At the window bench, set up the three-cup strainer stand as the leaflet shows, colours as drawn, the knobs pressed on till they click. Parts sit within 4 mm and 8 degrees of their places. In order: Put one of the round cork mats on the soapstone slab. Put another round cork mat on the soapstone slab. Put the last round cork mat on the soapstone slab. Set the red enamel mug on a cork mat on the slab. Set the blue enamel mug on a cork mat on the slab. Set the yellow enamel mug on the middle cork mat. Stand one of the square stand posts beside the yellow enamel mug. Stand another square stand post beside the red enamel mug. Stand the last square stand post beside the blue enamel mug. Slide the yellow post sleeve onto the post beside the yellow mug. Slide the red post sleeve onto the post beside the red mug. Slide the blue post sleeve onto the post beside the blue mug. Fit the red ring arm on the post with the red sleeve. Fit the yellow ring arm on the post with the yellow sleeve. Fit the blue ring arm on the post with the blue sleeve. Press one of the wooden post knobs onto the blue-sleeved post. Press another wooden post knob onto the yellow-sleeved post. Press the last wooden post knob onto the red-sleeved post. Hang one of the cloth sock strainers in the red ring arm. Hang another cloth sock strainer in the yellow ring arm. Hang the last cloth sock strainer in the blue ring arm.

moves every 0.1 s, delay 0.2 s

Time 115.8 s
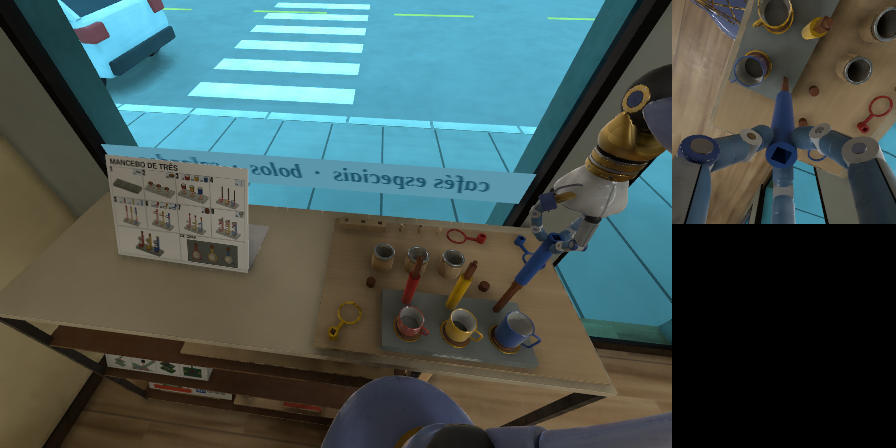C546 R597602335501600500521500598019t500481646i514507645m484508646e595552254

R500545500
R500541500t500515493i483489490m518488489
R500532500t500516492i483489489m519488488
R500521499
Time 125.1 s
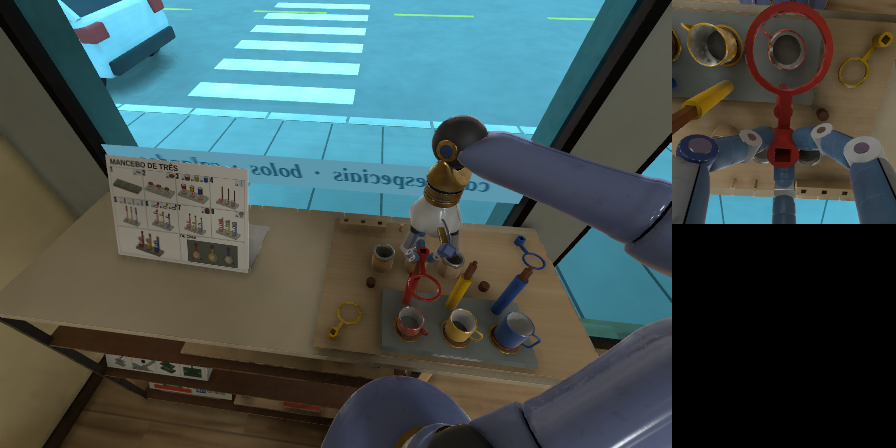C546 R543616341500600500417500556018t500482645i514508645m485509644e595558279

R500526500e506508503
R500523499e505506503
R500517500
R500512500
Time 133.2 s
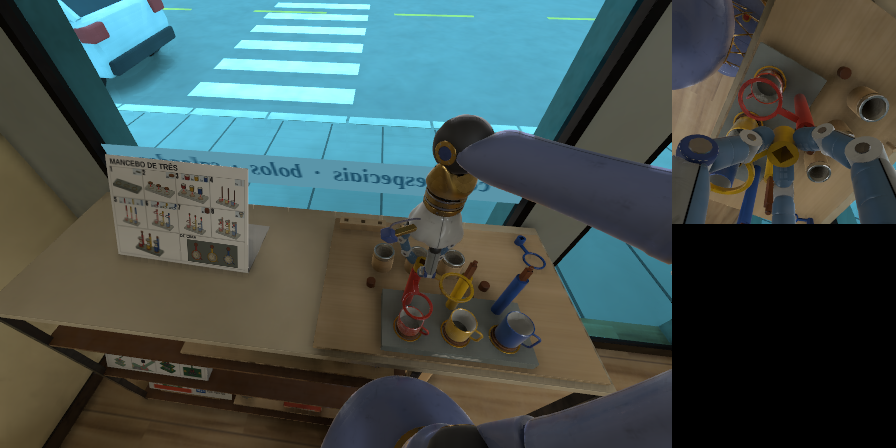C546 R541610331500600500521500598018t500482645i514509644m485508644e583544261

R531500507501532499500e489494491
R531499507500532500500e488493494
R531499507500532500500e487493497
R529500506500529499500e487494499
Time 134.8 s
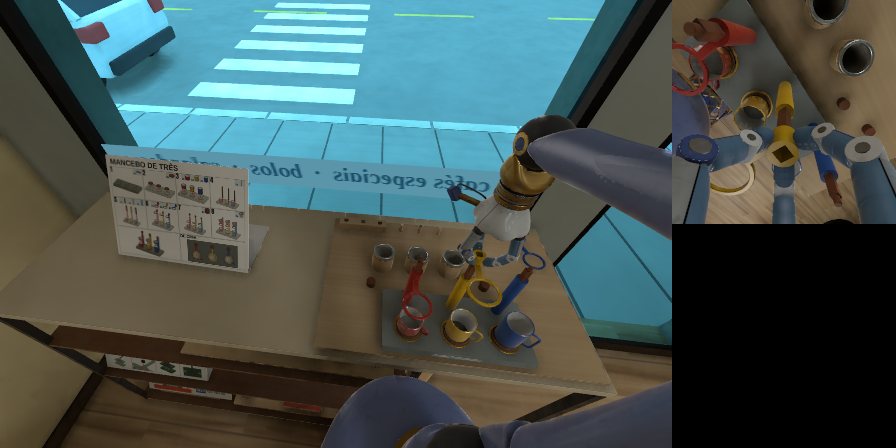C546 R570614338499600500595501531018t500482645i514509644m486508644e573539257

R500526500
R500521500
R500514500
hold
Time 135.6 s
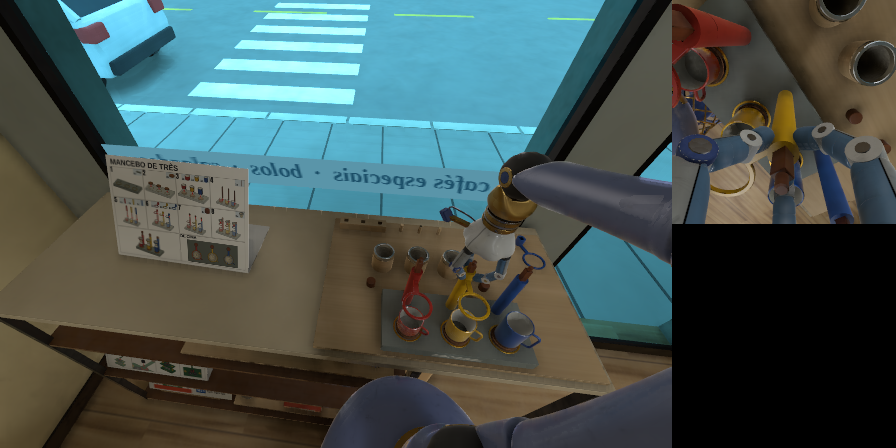C546 R570628338498600500595502532018t500482645i515509644m486508644e576541261

Rt500501500i499500500m501500500
Rt500499500i501500500m499500500
R501500500t500499500i501501500m499501500
R500493500t500498500i501500500m499501500e502501498
R500483500t500498500i502501500m498501500
R500471500t500497500i503501500m497501500
R500462500i502501500m498501500
R500458500t500497501i503502501m497502501
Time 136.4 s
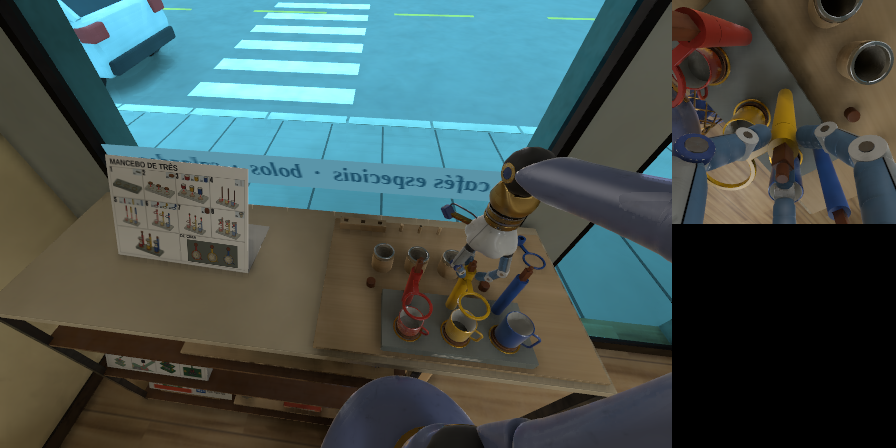C546 R570623338498600500595502532025t500479645i517510645m483510645e575540258

R500458500t500497501i503502501m496502501e494497496
R499466500i504502501e497499498
R500475500t500498500m497502501e496499500
R500488500500500499500e496498500
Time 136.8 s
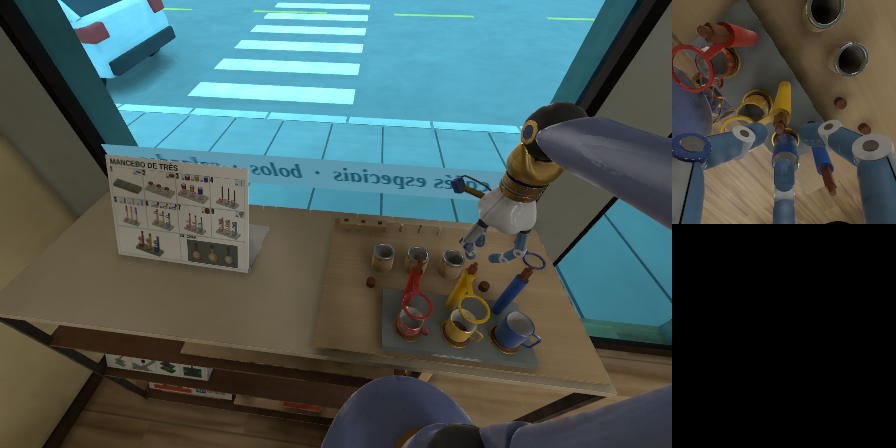C546 R570607338498600501595501532031t500476646i520512646m480512645e573539256

R499498500500500498500t500499500e498499499
hold
hold
hold
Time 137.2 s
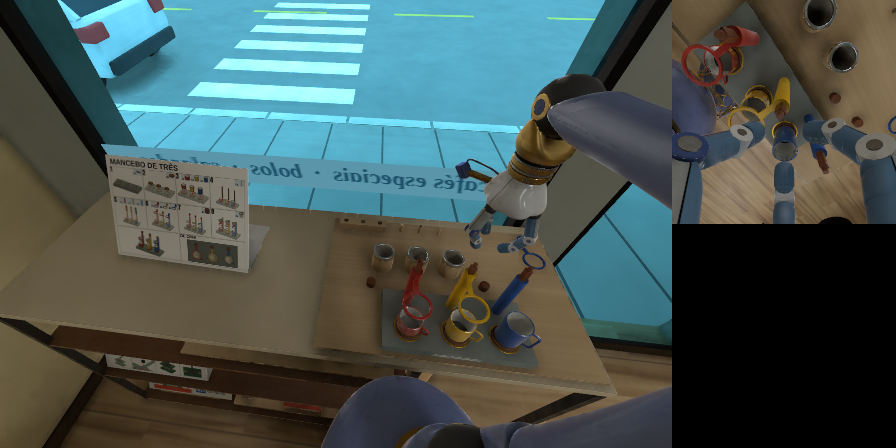C546 R570601338500600501595500532037t500474646i523513646m477513646e571538256

B500498500
B500490500
B500479501
B500469501
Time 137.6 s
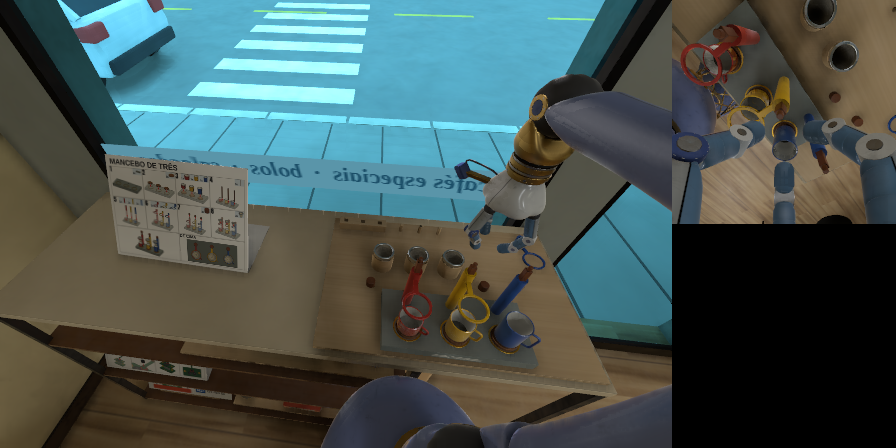C546 R570601338500600501595500532037t500474646i523513646m477513646e571538256

B500461501
B500455501
B500452502
B500453502
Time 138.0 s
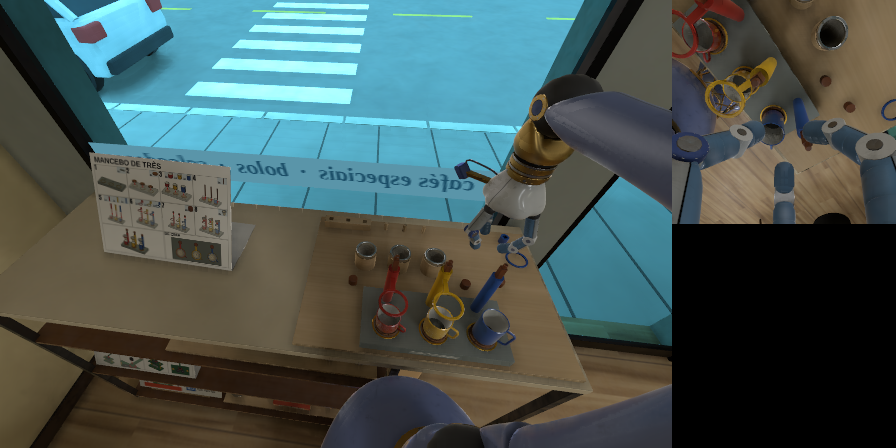C546 R570601338500600501595500532037t500474646i523513646m477513646e569538256

B500457501
B500463501
B500471501
B500482500
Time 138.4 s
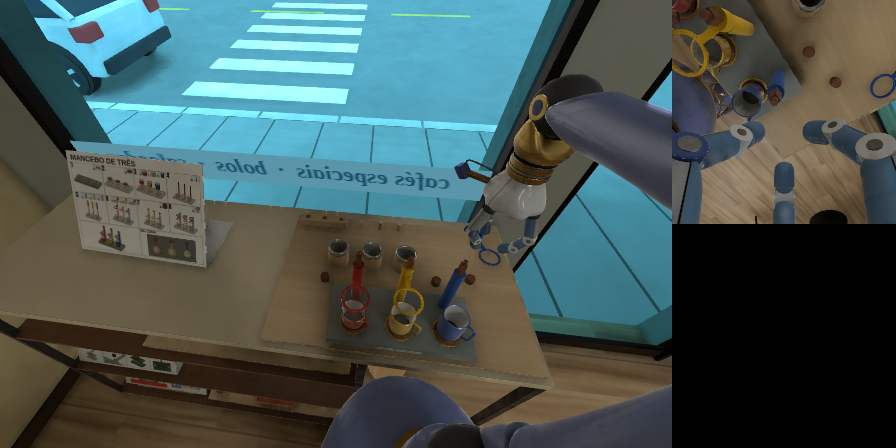C546 R570601338500600501595500532037t500474646i523513646m477513646e569538256

hold
hold
hold
hold
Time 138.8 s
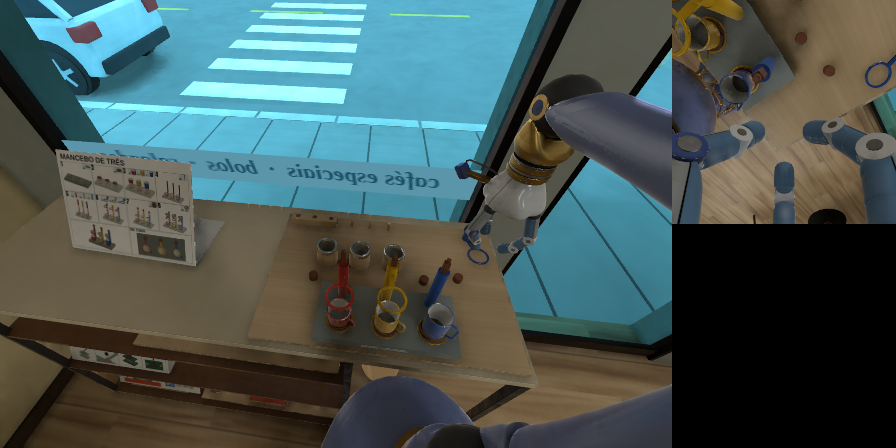C546 R570601338500600501595500532037t500474646i523513646m477513646e571538256

hold
hold
R501498503
R504498507500499500500
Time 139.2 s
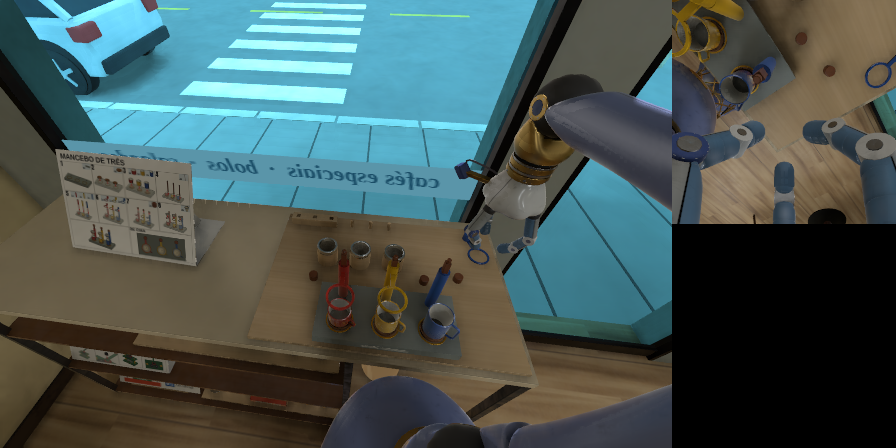C546 R570601338500600501595500532037t500474646i523513646m477513646e571538256

R508506514500497500500
R511517521500496500500
R515525528500494500500
R518530533501493500500
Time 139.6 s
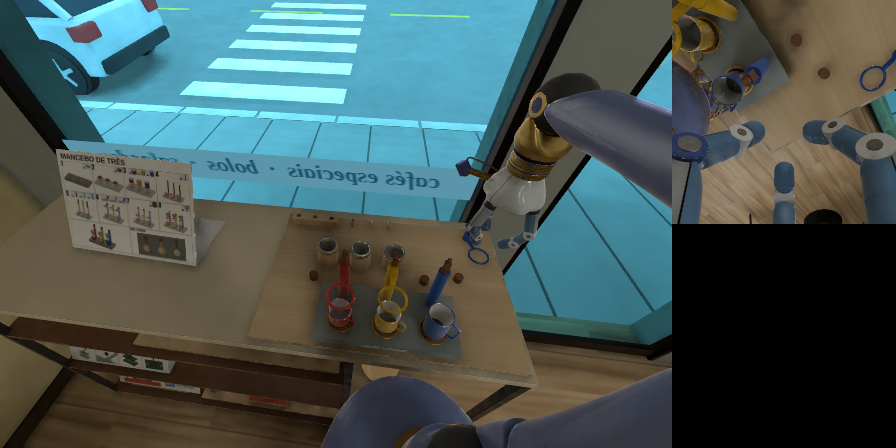C546 R573602342500600500594500534037t500474646i523513646m477513646e573539259

R519533536501493499500
R518534536501493499500
R518533536501493500500
R519533536501493500500
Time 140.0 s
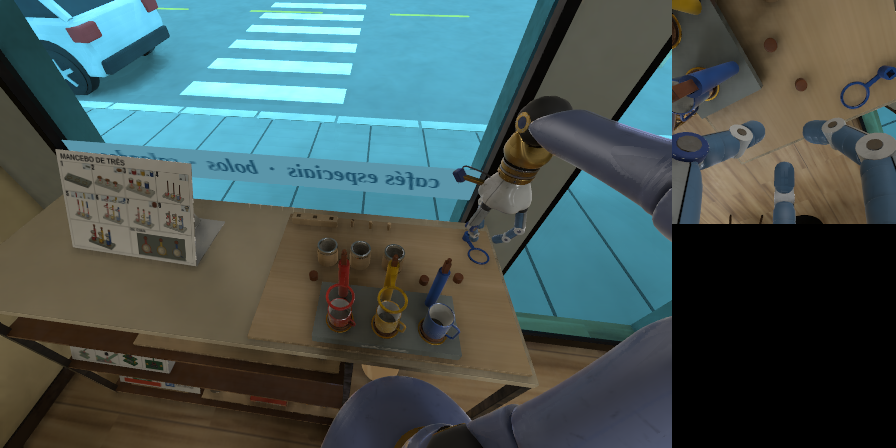C546 R580616356500600499590501543037t500474646i523513646m477513646e583547273

R519534536501493499500
R519533536502493499500
R519533537502493499500
R519533536501493499500
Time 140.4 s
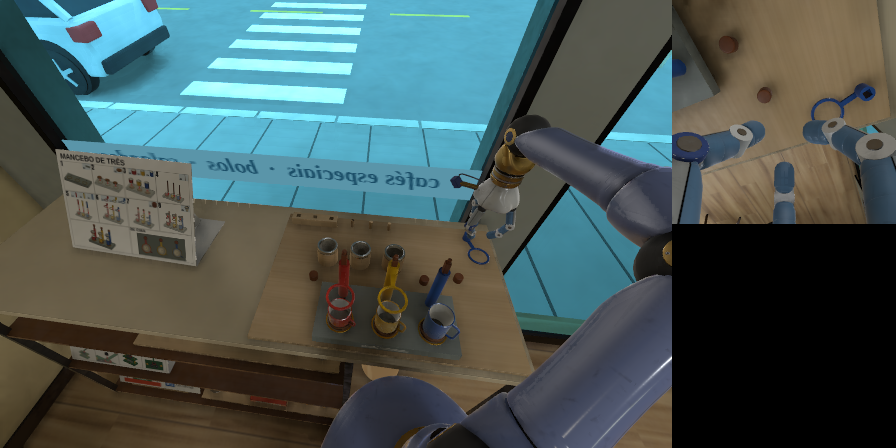C546 R588630372499600499585501553037t500474646i523513646m477513646e591560289

R518533536501493499500
R519533536502493499500
R518531535502493499500
R516528531501494500500
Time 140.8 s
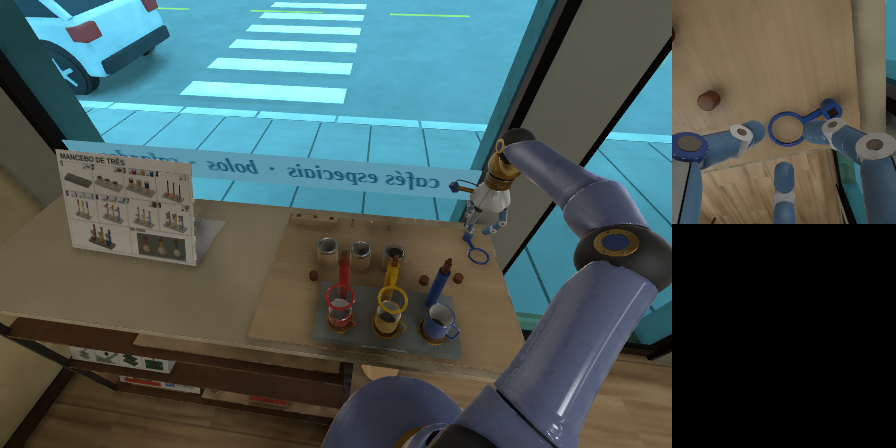C546 R596645387499600499579501561037t500474646i523513646m477514646e593576305

R512523522501496499500
R508517513501497499500
R504508506
hold
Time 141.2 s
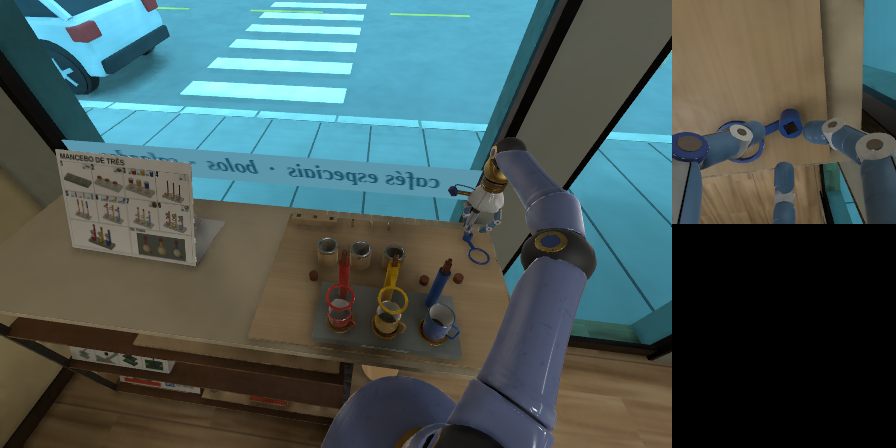C546 R602656398499600499574501567037t500474646i523513646m477514646e587592318

hold
hold
hold
hold
R501499500
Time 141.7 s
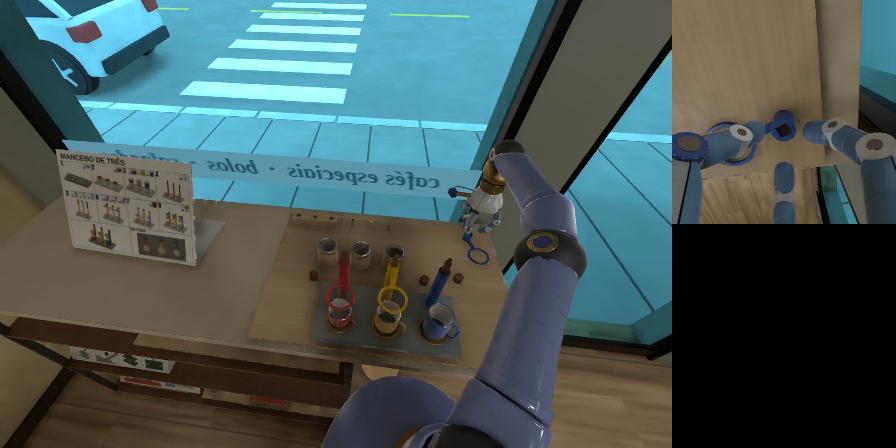C546 R603657400500600500574500568037t500474646i523513646m477513646e586594320

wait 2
R500500500
hold
R500501500
R499505500
R499511499
R499515499
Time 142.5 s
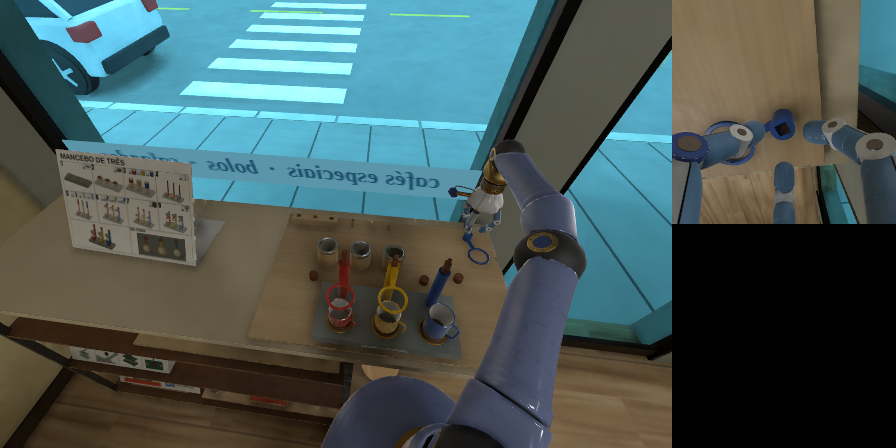C546 R603657400500600500574500568037t500474646i523513646m477513646e586594320

R500516500
R500514500
R500510500
R500506500
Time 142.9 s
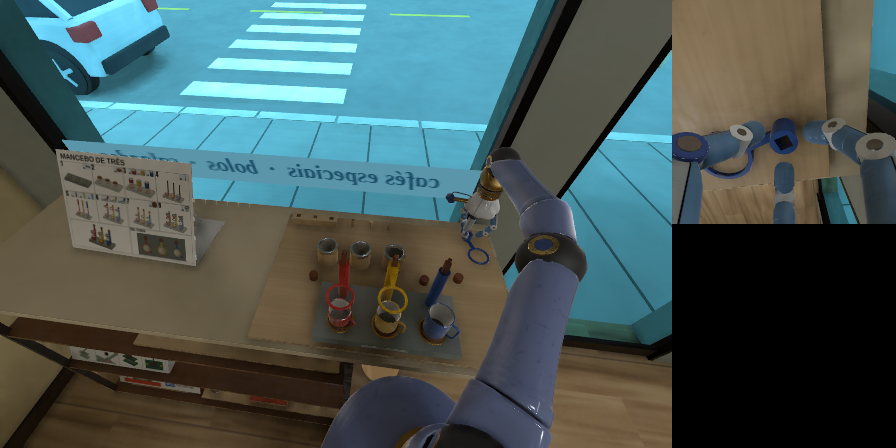C546 R603664400500600500574500568037t500474646i523513646m477513646e588597320

hold
hold
hold
Rt500505500i496498500m504497500
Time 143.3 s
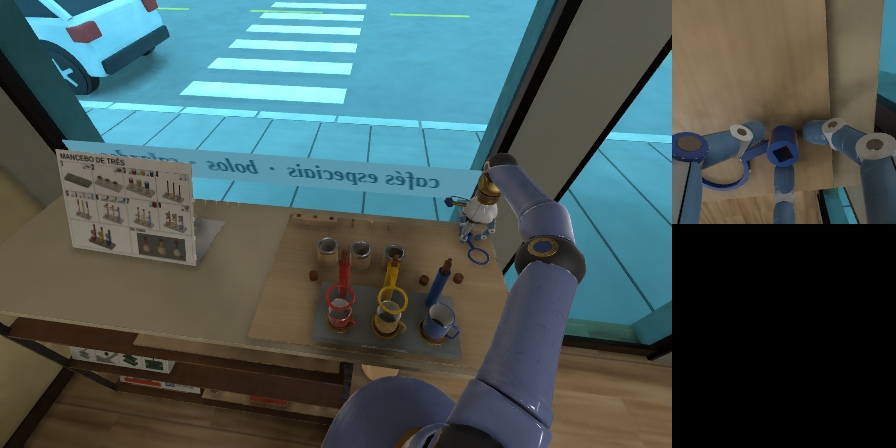C546 R603666400500600500574500568037t500474646i523513646m477513646e588598320

Rt500510500i491495500m508495500
Rt500506498i493496497m507495497
Rt500501500i499500500m501500500
Rt500499500i500500501m501500500
Rt500510497i488493495m512493495
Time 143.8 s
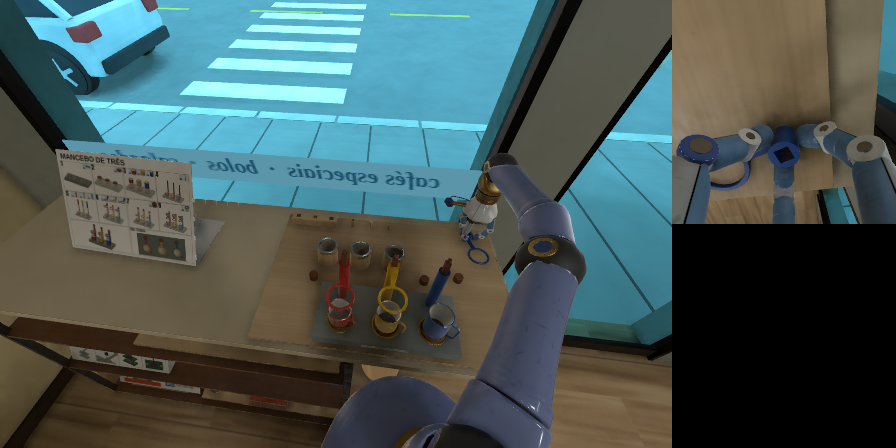C546 R603666400500600500574500568023t500481646i517509645m483510645e588598320

Rt500521490i476486485m524486485
Rt500525486i470483478m530483478
R499494499t500523487i472484480m528484480
R499485499t500521488i473485481m526485481
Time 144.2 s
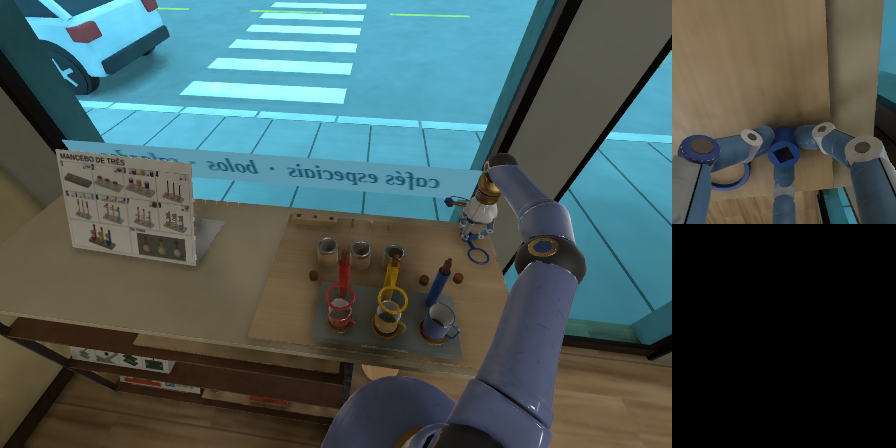C546 R603666400500600500574500568019t500483645i515509645m485509645e588598320

R499474498i474485482m526485482
R499463496t500520489m525485483
R497454493i475486483
R495448491500501500500m525486483
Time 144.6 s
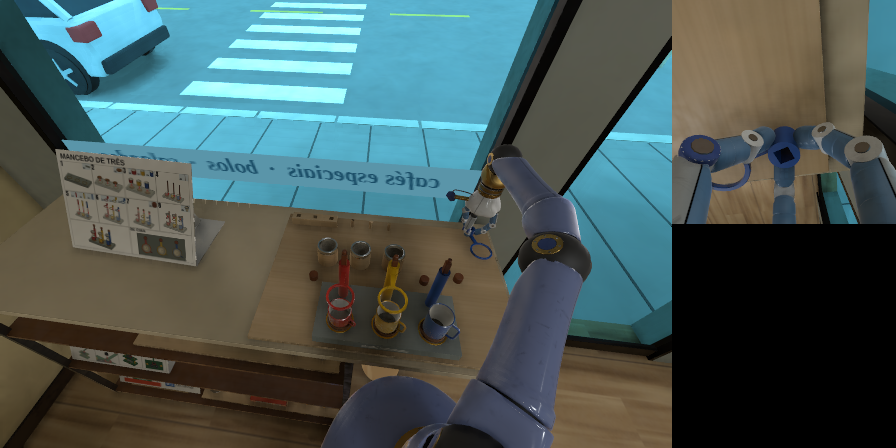C546 R602658399500600500574500568018t500483645i515509645m485509645e588595319

R492447487
R489449481500502500500
R484455475500504500500
R477461468499505500500
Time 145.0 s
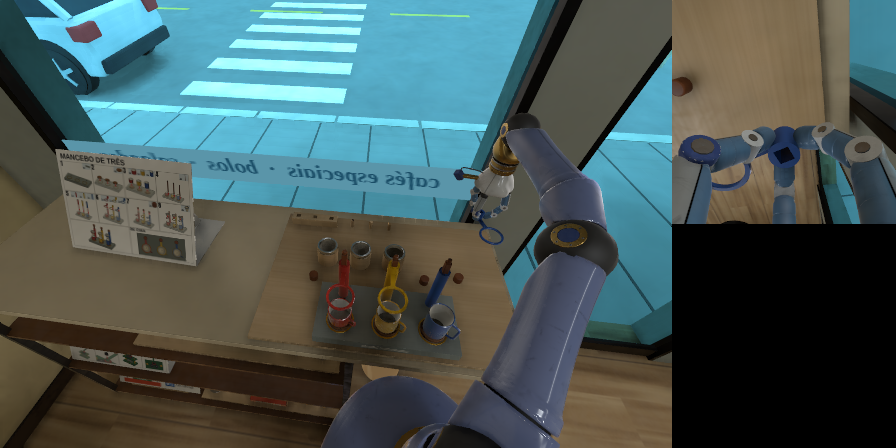C546 R599636394500600501574499567018t500483645i515509645m485509645e587583315

R473468463499505501500
R470476460499506501500e498461460
R469481459499507501500
R467483458499508501500
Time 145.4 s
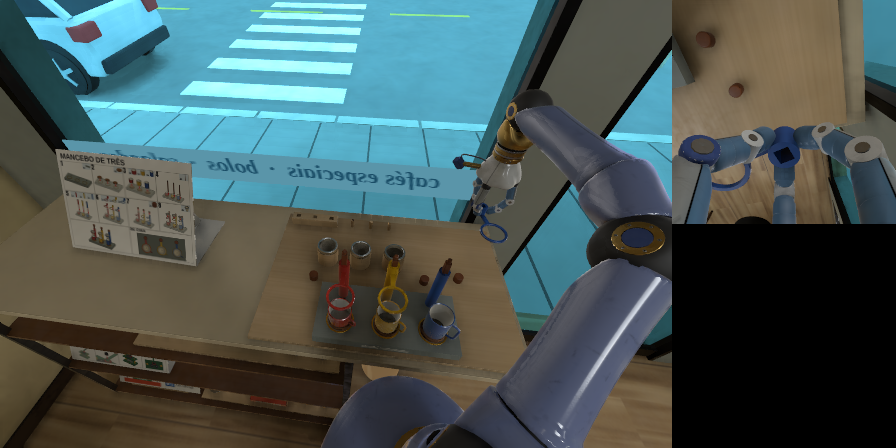C546 R589620380501600501579499562018t500483645i515509645m485509645e589567300

R467484457499507501500
R467484457499507501500
R467483457499507502500
R466483457499508502500
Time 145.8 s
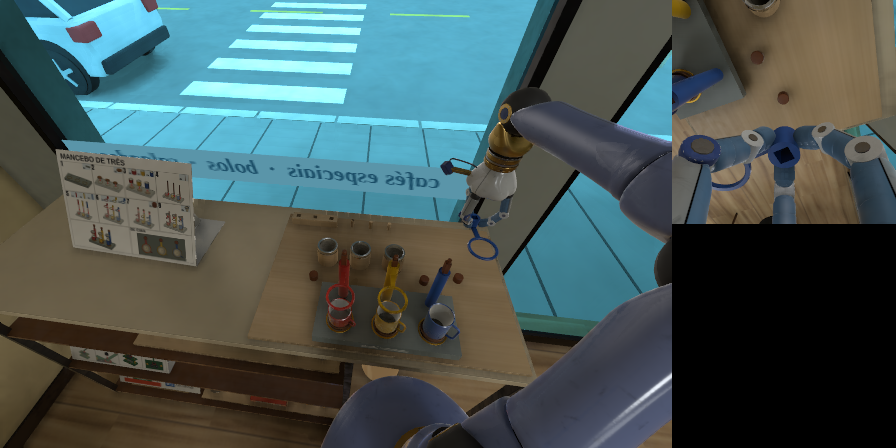C546 R575613362501600501585498553018t500483645i515509645m485509645e584551282

R469487461499507501500
R474493467499506501500e478486470
R482502476499504501500
R490511486
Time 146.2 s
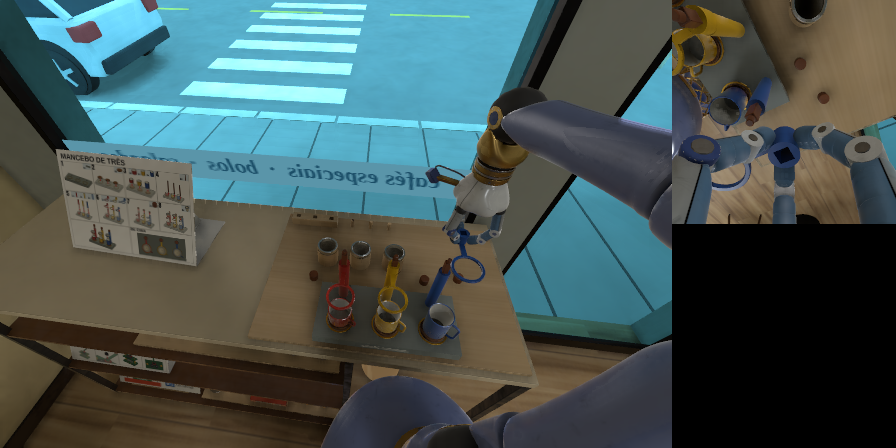C546 R561607345501600501590498544018t500483645i515509645m485509645e571539265

R495512495499501501500
R499506499
Ri475487484
hold
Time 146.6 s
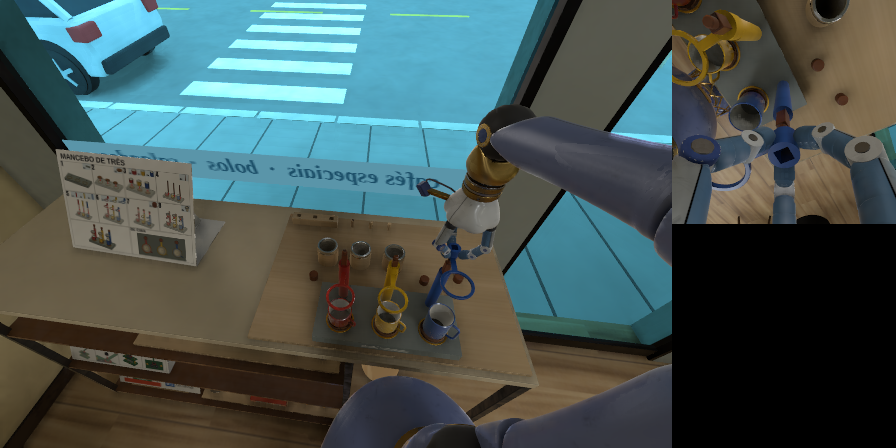C546 R557611339501600500591499541018t500483645i515509645m485509645e568537259

hold
R500505499
R500511498
R500514498
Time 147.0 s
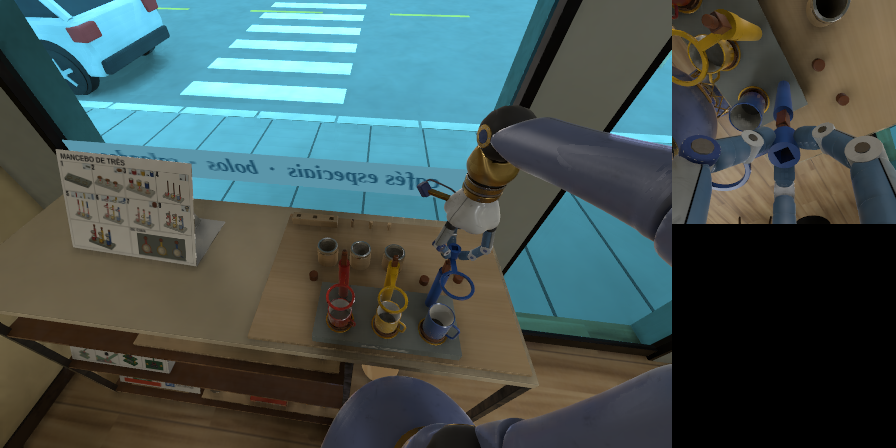C546 R557611339500600500591500541018t500483645i515509645m485509645e568537259

R500516499
R500518500
R500520500e505503504
R500517500e506503504
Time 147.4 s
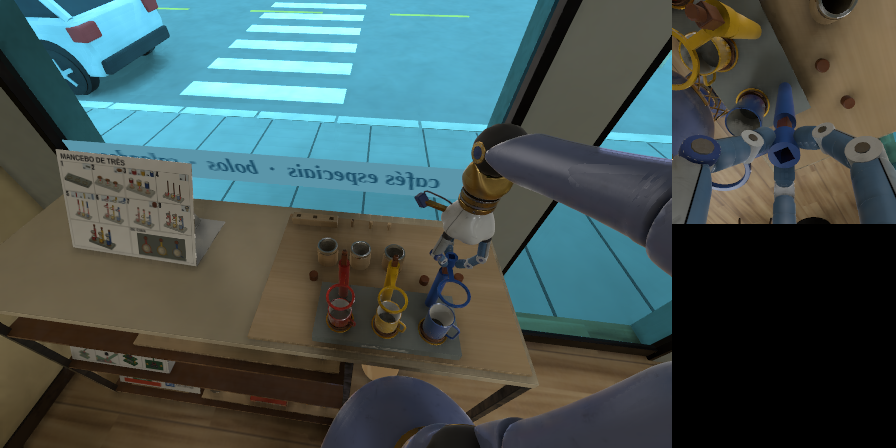C546 R557618339500600500591500541018t500483645i515509645m485509645e568537260

R500511500e503501503
R499505500e501500501
R500502500
hold
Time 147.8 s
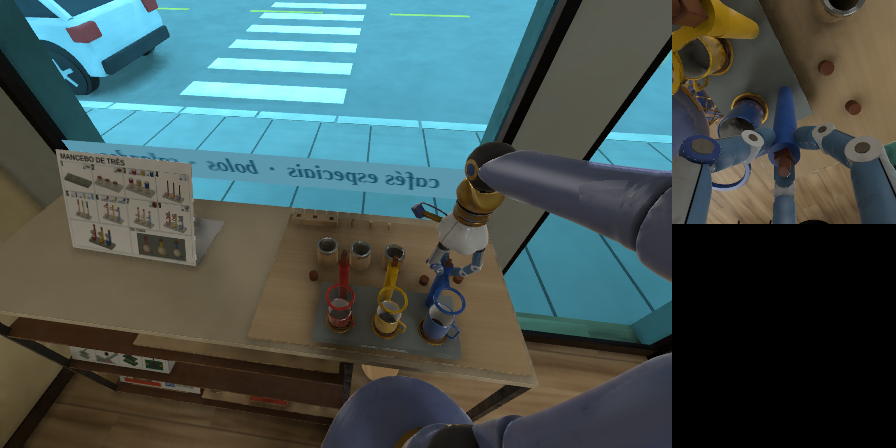C546 R557624339500600500591500541018t500483645i515509645m485509645e570538262

hold
Rt500515493i481490489m519489489
Rt500505498i493496497m507496497
Rt500499500i501500500m499500500
R500499500t500499500i501501500m499501500
R500491500t500498500i501501500m499501500
R501479500t500498500i501501500m499501500
R501467500t500495500i504502500m496502500
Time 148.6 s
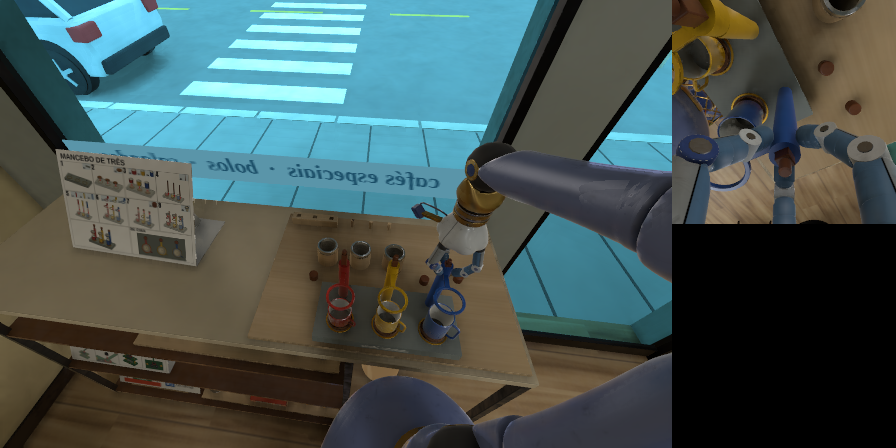C546 R557624339500600500591500541023t500481646i517510646m483510646e570538262

R502463502t500494500i505502500m495503500
R509473508t500495501i505502501m495502501
R517489514t500497501e508504512
R526505522t500498501e519510520
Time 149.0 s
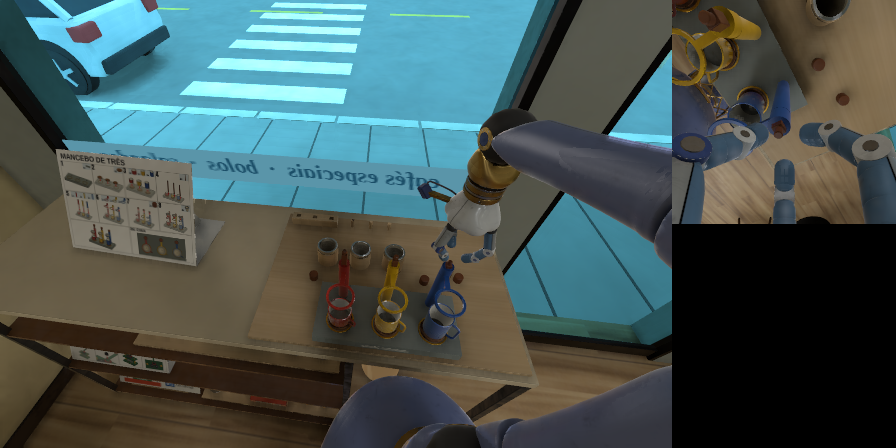C546 R558610340500600501591499541032t500476646i521512646m479512646e568537259

R533518527i501501500
R535528529
R533534528
R528540524m499501500
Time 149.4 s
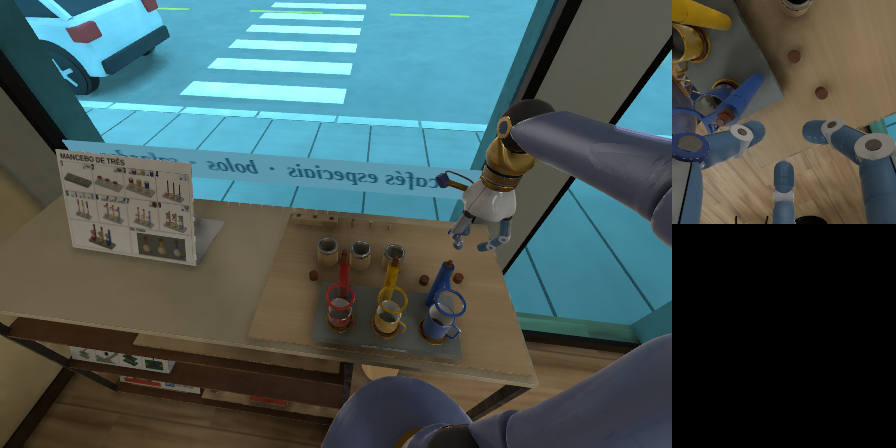C546 R572616351500600500591501541037t500473647i523513646m477513646e578543270

R523545519
R517550514
R511553509
R505552504
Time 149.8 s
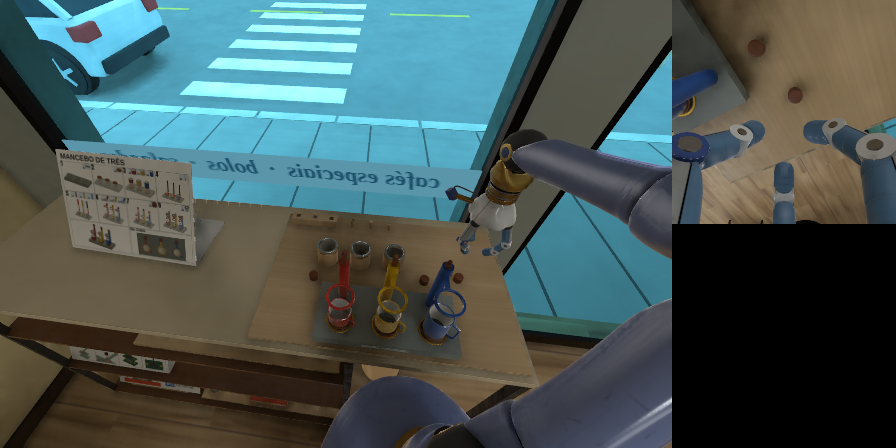C546 R581632359500600499591501541038t500473647i523514646m477514646e586551279

R501549501
R499538500
R499525500
R499512499
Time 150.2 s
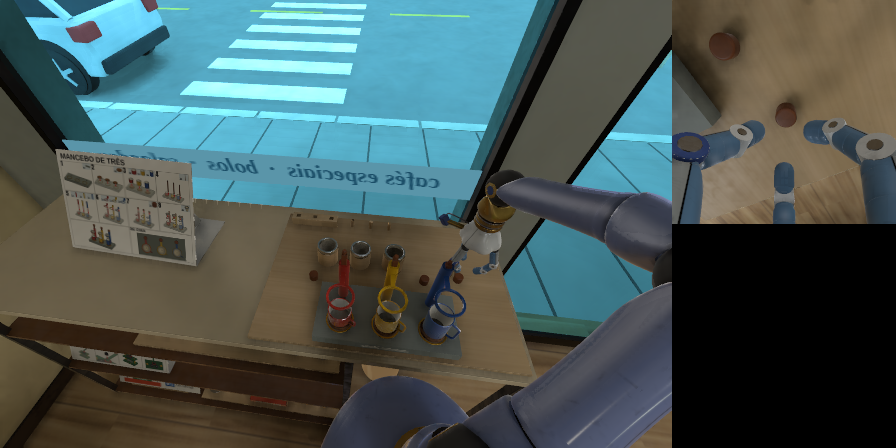C546 R583654361500600500591500541038t500473647i523514646m476514646e593560286

hold
hold
hold
R501508501
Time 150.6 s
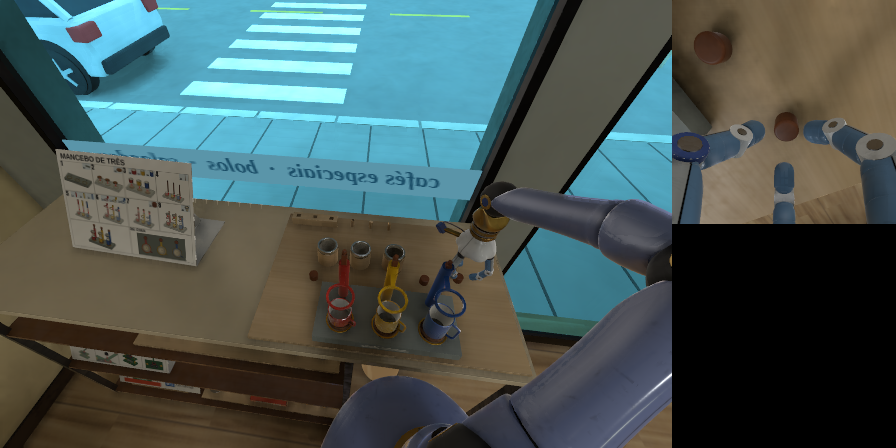C546 R583659361500600500591500541038t500473647i523514646m476514646e594562287

R501515502
R500517502500499501500
R500515501
R500509500
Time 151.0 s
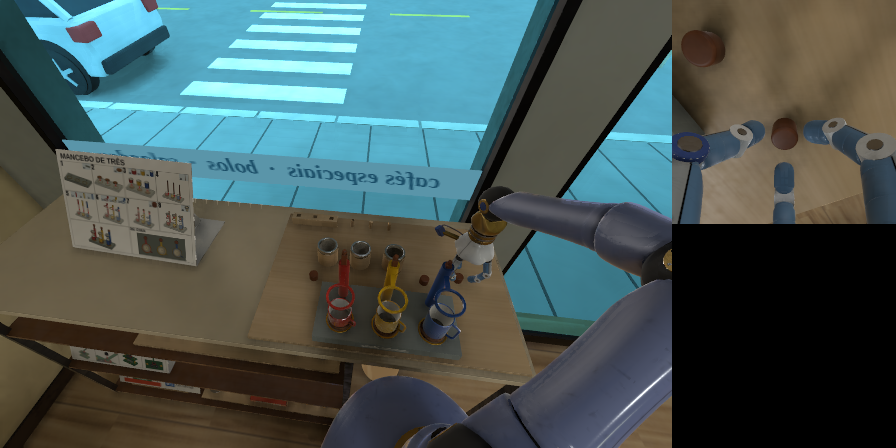C546 R583663361500600500591500541038t500473647i523514646m476514646e595564289

R500502500
hold
hold
Rt500503500i498499500m502499500
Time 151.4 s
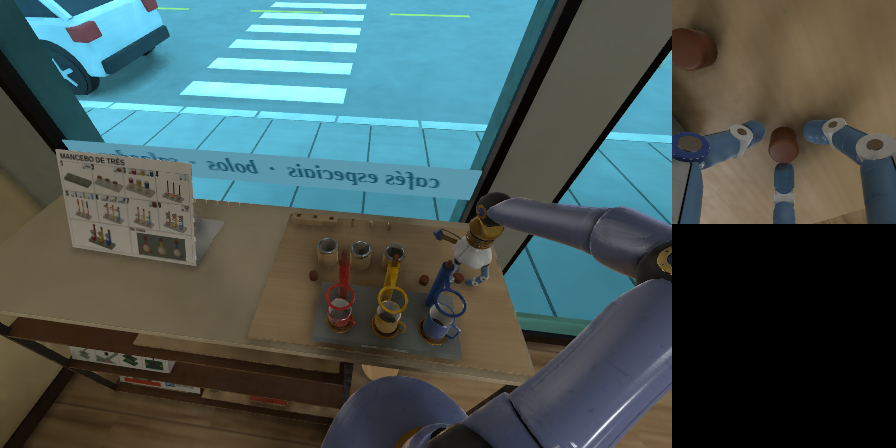C546 R584666361499600500591501542038t500473647i523514646m476514646e596566290

Rt500509500i493496500m507496500
Rt500512500i490494500m510494500
Rt500503500i495497500m505497500
Rt500507497i491495496m510494496
Rt500516491i480489487m520488487
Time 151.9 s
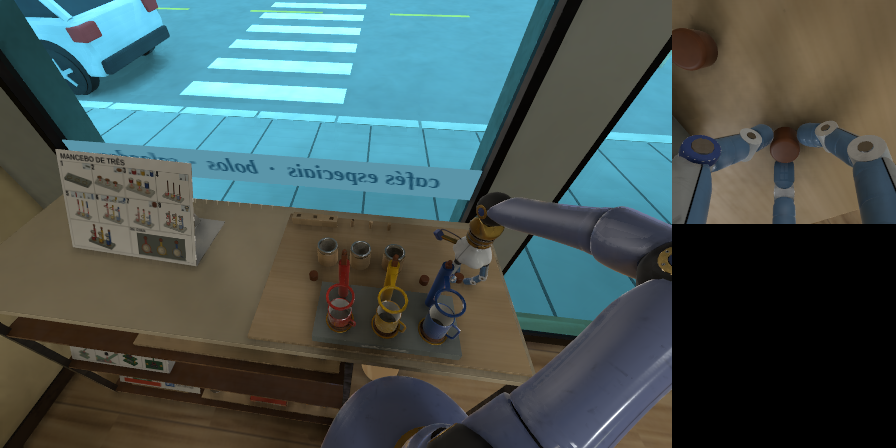C546 R583666361499600500591500542023t500482647i517510647m483510647e596566290

Rt500525486i471484479m529484479
Rt500524486i471484479m530484478
R500498500
R500490500
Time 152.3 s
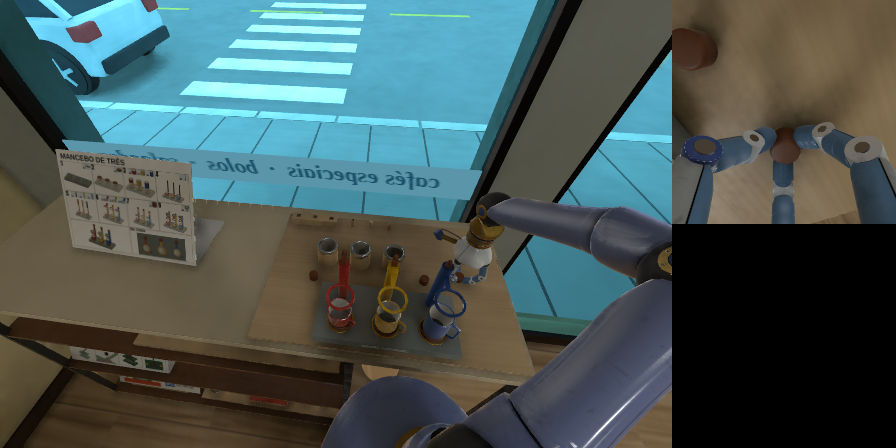C546 R583666361499600500591500542018t500485645i515509645m484508646e596566290

R500479500i471483479
R500465499m530484478
R500454500
R500448500
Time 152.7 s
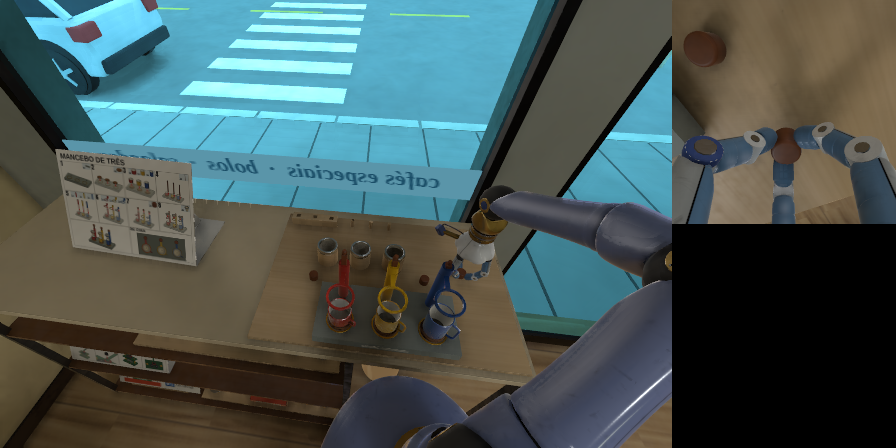C546 R583660361499600501591500542018t500485645i515509645m484509646e595564288

R499446499500501500500
R495445495500502500500
R489447491499503500500
R481452484499505500500
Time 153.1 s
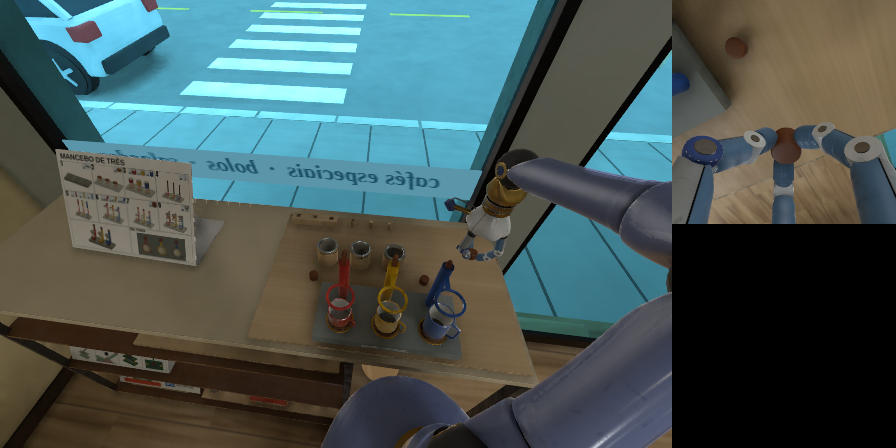C546 R583637361500600502591500541018t500485645i515509645m484509646e591555282

R474459477500508500500
R467468470501510501500
R463477466501511501500
R464483467500510501500
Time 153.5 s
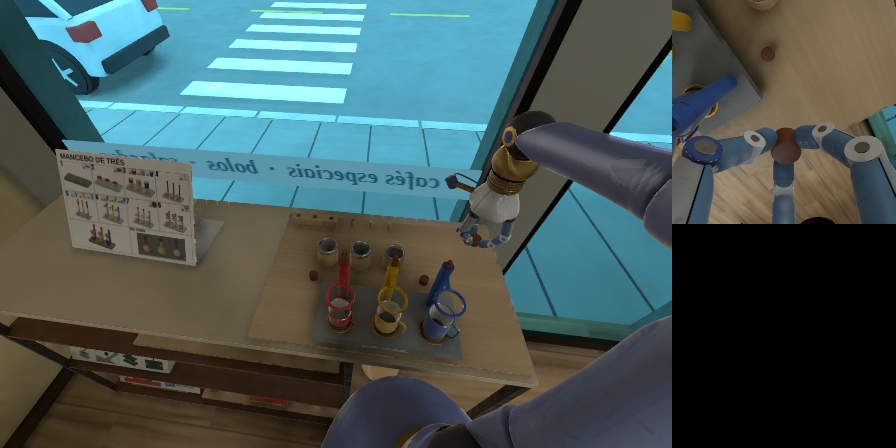C546 R574617353500600503595499533018t500485645i515509645m484509646e580545272

R468488471499509501500
R478495480499507501500
R487500488499504501500
R494501494
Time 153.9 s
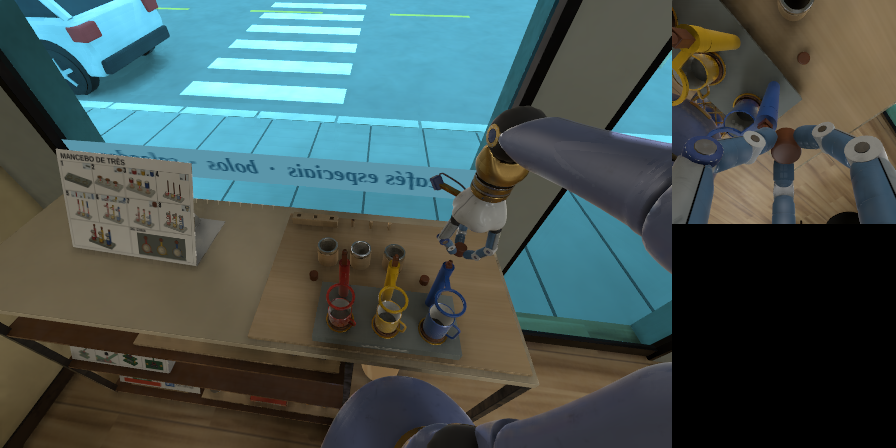C546 R560611340501600504598498519018t500485645i515509645m484509646e563535258

hold
hold
hold
R499504499
R498508499
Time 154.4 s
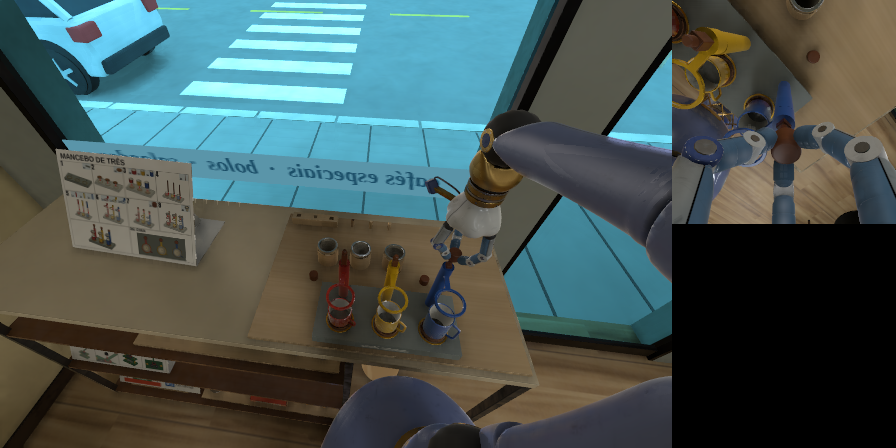C546 R557611338500600503599499517018t500485645i515509645m484509646e561535256

R498510499i470484478m531485478
R499510500
R500509500
R500508500
